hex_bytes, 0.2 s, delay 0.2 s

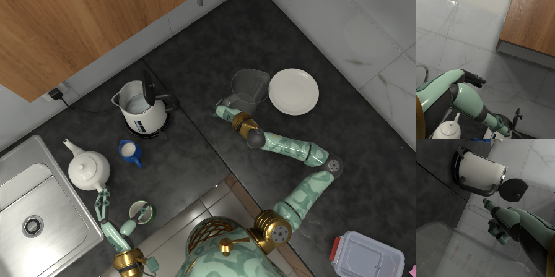R 61 953 365, 13 53 84, -99 -1 16, 0, tips 55 80 67, 19 38 52, 4 39 47. L -187 735 37, 25 32 92, 90 26 -34, 81, tips 13 10 103, 18 -89 104, 3 -89 105. Camera 1191, 0 97 24, 100 0 0

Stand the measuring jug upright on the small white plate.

77766D9628B77B6839FFF800800800800800800800800800800800800800800800000800800800800800800800800800
